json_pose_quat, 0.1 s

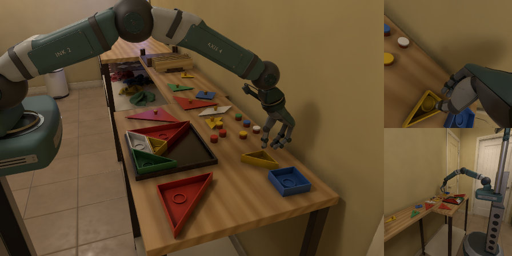R 751 -113 62, -24 -4 -97, 97 -6 -24, 16, tips 15 16 124, 21 47 121, 4 48 120. Base. Camera 266 -731 532, 29 83 -48, 94 -34 -1
{"arm": {"position": [0.751, -0.113, 0.062], "rotation": [0.068, -0.720, -0.683, 0.103], "gripper": 0.016, "thumb": [0.015, 0.016, 0.124], "index": [0.021, 0.047, 0.121], "middle": [0.004, 0.048, 0.120]}, "base": [0.000, 0.000, 0.000]}

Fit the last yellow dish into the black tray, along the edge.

{"arm": {"position": [0.754, -0.110, 0.059], "rotation": [0.119, -0.695, -0.693, 0.151]}}
